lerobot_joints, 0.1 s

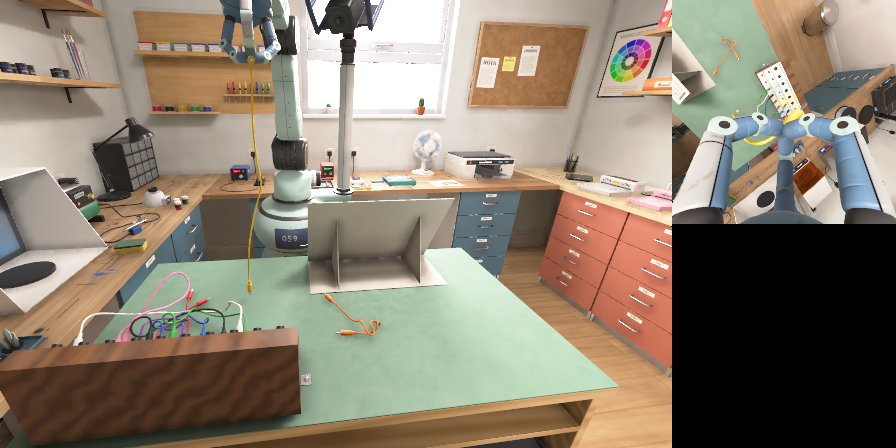R joints 11 2 70 8 77 45, 511 -58 1407, 45 4 -89, 51 -83 22, 1, tips 0 -9 133, 6 4 130, -7 6 134. Torso joints 307. Base. Camera 1140 12 1339, -92 13 -38, 13 99 1
{"j1.pos": 10.6, "j2.pos": 2.4, "j3.pos": 70.0, "j4.pos": 8.2, "j5.pos": 76.5, "j6.pos": 45.3, "grip.pos": 1, "thumb_x.pos": 0.0, "thumb_y.pos": -9.1, "thumb_z.pos": 133.0, "index_x.pos": 6.2, "index_y.pos": 3.7, "index_z.pos": 129.8, "middle_x.pos": -7.3, "middle_y.pos": 6.3, "middle_z.pos": 133.6, "t1.pos": 307.4, "forward.pos": 0.0, "left.pos": 0.0, "turn_left.pos": 0.0}

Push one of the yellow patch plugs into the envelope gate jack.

{"j1.pos": 14.8, "j2.pos": 1.4, "j3.pos": 76.0, "j4.pos": 9.2, "j5.pos": 74.0, "j6.pos": 43.7, "grip.pos": 0, "thumb_x.pos": 0.0, "thumb_y.pos": -3.8, "thumb_z.pos": 129.4, "index_x.pos": 3.5, "index_y.pos": 2.6, "index_z.pos": 128.7, "middle_x.pos": -1.1, "middle_y.pos": 0.9, "middle_z.pos": 127.8, "t1.pos": 307.3, "forward.pos": 0.0, "left.pos": 0.0, "turn_left.pos": 0.0}
